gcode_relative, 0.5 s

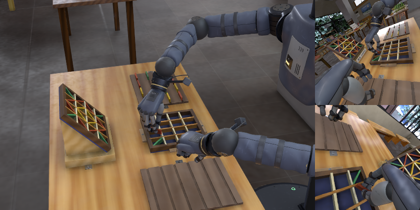R 612 -33 45, 0 6 -100, 72 70 4, 1, tips 15 38 124, 23 54 125, 7 54 125, -10 43 56, -22 41 51. L 541 203 93, -1 -34 -94, -58 77 -27, 24, tips 15 -27 124, 24 -66 125, 6 -66 126, -10 -40 66, -21 -39 60. Base. Camera 832 1222 929, -16 -84 -53, -98 20 -3

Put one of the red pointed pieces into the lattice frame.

T1 G91 G1 X1.4 Y-0.1 Z-9.1 A-0.2 B-1.1 C0.2 S0.0
T1 M100 (middle) -0.2 -1.3 -1.2
T2 G91 G1 X0.0 Y0.0 Z0.0 A0.0 B0.0 C0.0 S23.7
